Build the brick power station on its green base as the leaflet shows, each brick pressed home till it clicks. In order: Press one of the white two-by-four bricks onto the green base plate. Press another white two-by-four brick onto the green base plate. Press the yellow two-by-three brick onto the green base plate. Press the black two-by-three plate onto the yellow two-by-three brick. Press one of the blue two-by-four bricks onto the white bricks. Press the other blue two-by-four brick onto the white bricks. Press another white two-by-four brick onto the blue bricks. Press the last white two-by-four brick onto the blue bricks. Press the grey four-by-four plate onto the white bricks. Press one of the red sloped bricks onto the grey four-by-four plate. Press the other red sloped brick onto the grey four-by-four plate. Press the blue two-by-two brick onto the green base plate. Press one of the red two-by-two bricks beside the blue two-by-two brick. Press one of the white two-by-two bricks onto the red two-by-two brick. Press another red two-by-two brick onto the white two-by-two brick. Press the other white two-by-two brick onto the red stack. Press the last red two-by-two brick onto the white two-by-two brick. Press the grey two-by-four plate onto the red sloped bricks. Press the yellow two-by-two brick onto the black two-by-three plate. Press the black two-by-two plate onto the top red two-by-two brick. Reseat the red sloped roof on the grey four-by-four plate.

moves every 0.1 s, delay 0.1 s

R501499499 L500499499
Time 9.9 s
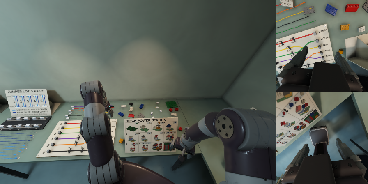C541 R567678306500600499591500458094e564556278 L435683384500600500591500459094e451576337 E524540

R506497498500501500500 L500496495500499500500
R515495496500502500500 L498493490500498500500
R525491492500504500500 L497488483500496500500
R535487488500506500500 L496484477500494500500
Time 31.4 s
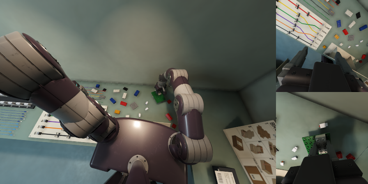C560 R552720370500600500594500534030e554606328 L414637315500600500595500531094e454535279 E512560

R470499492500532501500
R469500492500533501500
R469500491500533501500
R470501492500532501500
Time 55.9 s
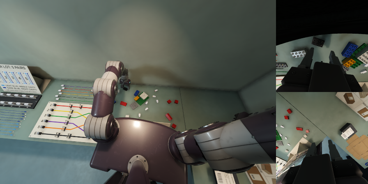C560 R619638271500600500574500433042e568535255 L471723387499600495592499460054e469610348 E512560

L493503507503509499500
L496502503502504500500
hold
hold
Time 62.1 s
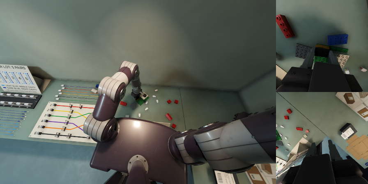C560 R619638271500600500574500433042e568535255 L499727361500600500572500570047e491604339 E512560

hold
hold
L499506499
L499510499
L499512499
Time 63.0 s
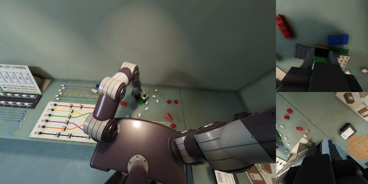C560 R619638272500600500574500433042e569535256 L499728362500600500572500570047e491606340 E512560

L499501499
L499500499
hold
hold
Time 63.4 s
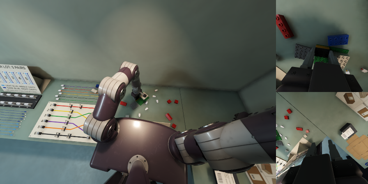C560 R619638271500600500574500433042e568535255 L499728361500600500572500570047e491605339 E512560

L499500499500500499511
hold
L499498499
L499489499
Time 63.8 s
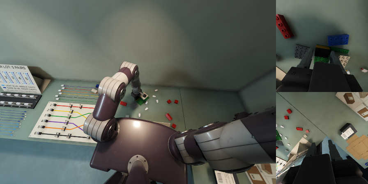C560 R619638271500600500574500433042e568535255 L499728361500600500572500570058e490605339 E512560

L497481499
L483480498
L468484496499499500500
L458491496
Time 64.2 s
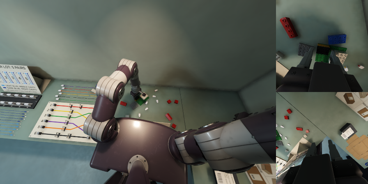C560 R619638271500600500574500433042e568535255 L494721360500600500572499570058e485597339 E512560

Re500501500 L453497496e468493509
L451499495500499501500
L451500495
L451500495
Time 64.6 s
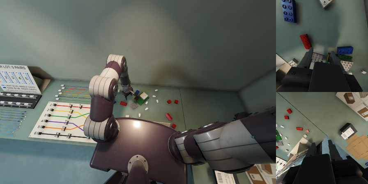C560 R619637271500600500574500433042e568535255 L474720358500600500571500571058e470594342 E512560

L451501494
L451502494500499500500
L452502495
L457503496
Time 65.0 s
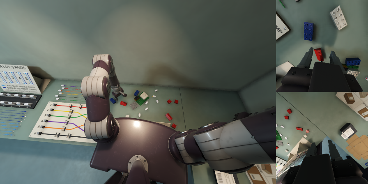C560 R619637271500600500574500433042e568535255 L453720357501600500570500571058e453595341 E512560

L464505496
L475506497
L486505498
L494503498
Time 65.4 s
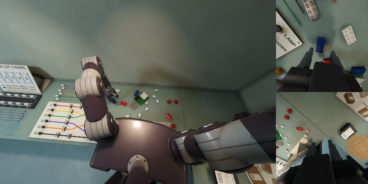C560 R619637271500600500574500433042e569535255 L440723355501600500570500571058e444597340 E512560

L498500499501499501500
hold
hold
hold
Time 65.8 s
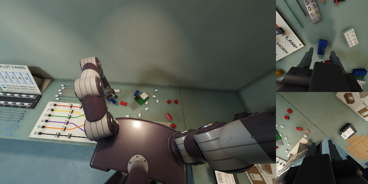C560 R619637271500600500574500433042e568535255 L439723355500600500570500572058e444597340 E512560

L500508499500500500488
L500517499
L500520500500499500500
L500517500
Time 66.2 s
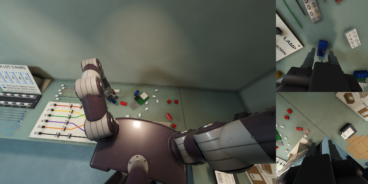C560 R619637271500600500574500433042e568535255 L439727355500600500569500572046e443601341 E512560

L500512499500500500500
L500507499
hold
hold
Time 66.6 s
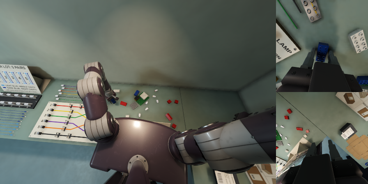C560 R619637271500600500574500433042e569535255 L439733355500600500569500572046e443607342 E512560

hold
L500499499500500500460
L500499499500500500460
L500500499500500500460
L500500499500500500490
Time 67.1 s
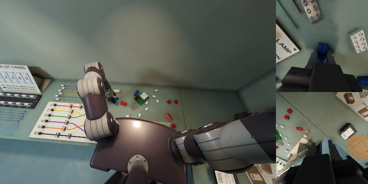C560 R619637271500600500574500433042e569535255 L439733355500600500569500572030e443607342 E512560

L501495500500500500490
L504486502500500500490
L514481507
L528482513
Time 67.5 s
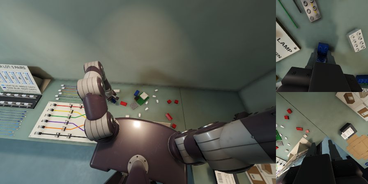C560 R619637271500600500574500433042e569535255 L441729356500600500569500572030e446602342 E512560

L537485517500501500500
L542488518
L545491518
L546493516500501499500
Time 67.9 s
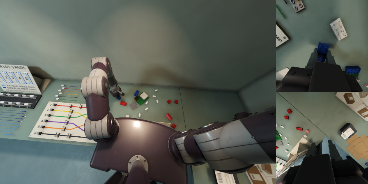C560 R619637271500600500574500433042e568535255 L457723364499600500570501572030e461599344 E512560

L547495513
L548496511
L548497509
L548497507501501499500
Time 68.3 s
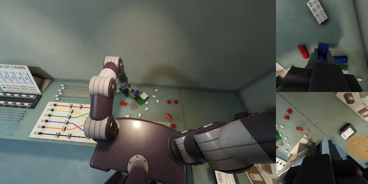C560 R619637271500600500574500433042e568535255 L478722370499600500570501571030e476599343 E512560

L549498504
L549498503500501499500
L549499501
L549499499
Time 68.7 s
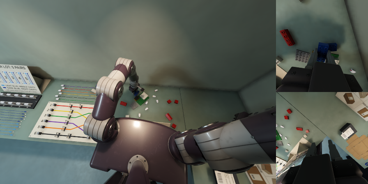C560 R619637271500600500574500433042e568535255 L497721371499600500571501570030e487601341 E512560

L545501496500501499500
L540503496
L529505496
L515506497
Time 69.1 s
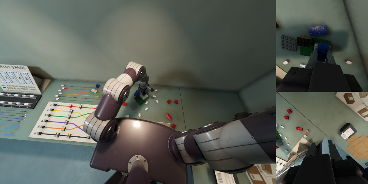C560 R619638271500600500574500433042e568535255 L516722371499600500572501570030e499605338 E512560

L505506498
hold
hold
hold
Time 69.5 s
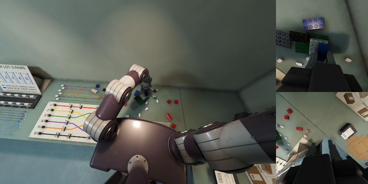C560 R619637271500600500574500433042e568535255 L521724370500600500572500570030e502608337 E512560

hold
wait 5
L499501500
L499503500
L499504500
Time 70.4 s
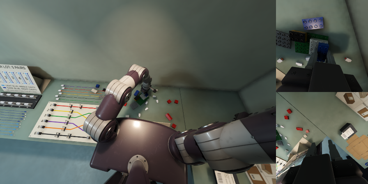C560 R619638271500600500574500433042e568535255 L521725370500600500572501570030e502609337 E512560

L499504500
L499503500
L499502500
hold
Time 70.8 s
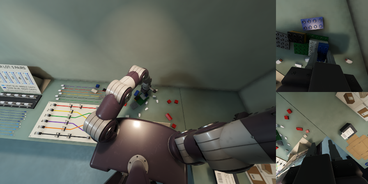C560 R619638271500600500574500433042e568535255 L521726371500600500572500570030e502611337 E512560

hold
hold
L499507499
L499511499
L499514499
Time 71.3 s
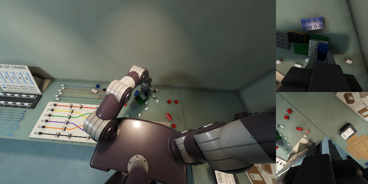C560 R619638271500600500574500433042e568535256 L521726371500600500572500570030e502611338 E512560

L499513499
L499514499
L499513499
L498507499
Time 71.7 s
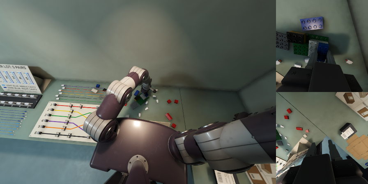C560 R619638272500600500574500433042e569535257 L521727372500600500572500570030e502612339 E512560

L498502499
L499501499
hold
hold
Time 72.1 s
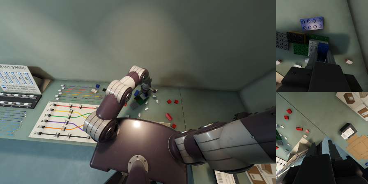C560 R619637271500600500574500433042e568535255 L521727370500600500572500570030e501611337 E512560

hold
L498501499500500500540
L498501499500500500540
L499500499500500500533
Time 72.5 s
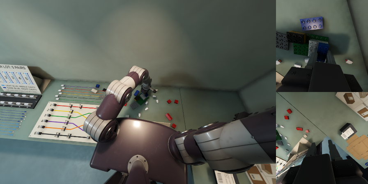C560 R619637271500600500574500433042e568535255 L521727371500600500572500570045e502611337 E512560

hold
hold
hold
L499498500
